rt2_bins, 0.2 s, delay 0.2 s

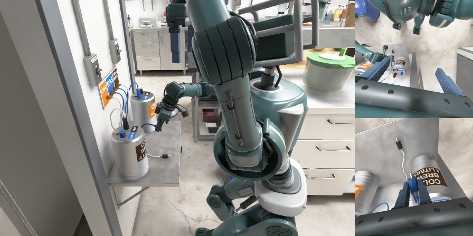R 452 -37 237, 40 10 -91, -31 95 -4, 20. L 260 127 635, 0 0 -100, 0 100 0, 110. Base. Camera 55 682 785, 33 -79 -52, -93 -37 -2

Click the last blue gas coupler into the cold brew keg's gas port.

0 136 149 145 138 101 126 255 128 128 128 128 128 128 0 128 128 128
